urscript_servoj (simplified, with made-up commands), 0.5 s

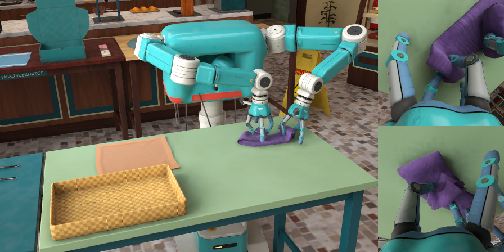R joints 95 3 -85 81 89 -77 17, 341 116 796, -1 0 -100, 18 98 0, 31, tips 0 -20 123, 90 0 114, 0 25 122, -90 0 114. L joints 70 79 -89 129 -98 45 -16, 352 239 776, 6 -36 -93, 15 -92 36, 2, tips 0 25 122, 75 0 122, 0 10 117, -75 0 122. Torso joints 360. Base. Camera 1787 -373 1487, -91 13 -40, 16 99 -4
right: servoj([1.6511, 0.0451, -1.4877, 1.4135, 1.5544, -1.3523, 0.2971])
right: rq_move(193)
right: set_thumb([0.000, -0.020, 0.123])
right: set_index([0.090, 0.000, 0.114])
right: set_middle([0.000, 0.025, 0.122])
right: set_ring([-0.090, 0.000, 0.114])
left: servoj([1.2246, 1.3802, -1.5593, 2.2559, -1.7130, 0.7875, -0.2826])
left: rq_move(251)
left: set_thumb([0.000, 0.025, 0.122])
left: set_index([0.075, 0.000, 0.122])
left: set_middle([0.000, 0.010, 0.117])
left: set_ring([-0.075, 0.000, 0.122])
set_torso([0.360])
set_base([0.000, 0.000, 0.0000])

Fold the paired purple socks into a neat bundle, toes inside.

right: servoj([1.6968, 0.1522, -1.4222, 1.5501, 1.6000, -1.4133, 0.2115])
right: rq_move(149)
right: set_thumb([0.000, -0.034, 0.123])
right: set_index([0.097, 0.000, 0.109])
right: set_middle([0.000, 0.034, 0.123])
right: set_ring([-0.097, 0.000, 0.109])
left: servoj([1.2252, 1.3807, -1.5587, 2.2589, -1.7143, 0.7887, -0.2794])
left: rq_move(255)
left: set_thumb([0.000, 0.001, 0.109])
left: set_middle([0.000, 0.032, 0.094])
left: set_ring([-0.076, 0.000, 0.122])
set_base([0.000, 0.000, -0.0005])
